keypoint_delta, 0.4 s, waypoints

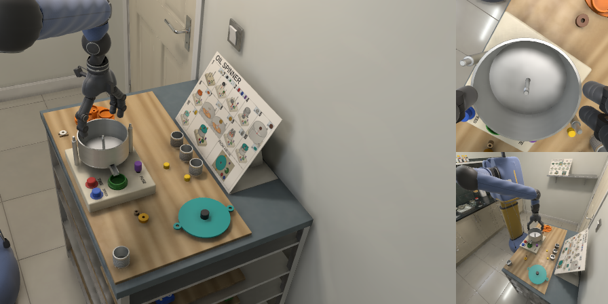R -281 948 1189, -1 100 -1, 53 1 85, 116, tips 0 -73 177, 15 66 178, -15 66 178. Base. Camera 1141, 7 65 75, 99 -11 0

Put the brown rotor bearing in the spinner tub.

R492498530509500531490499469t500513500i500480498m500480500 B500500500
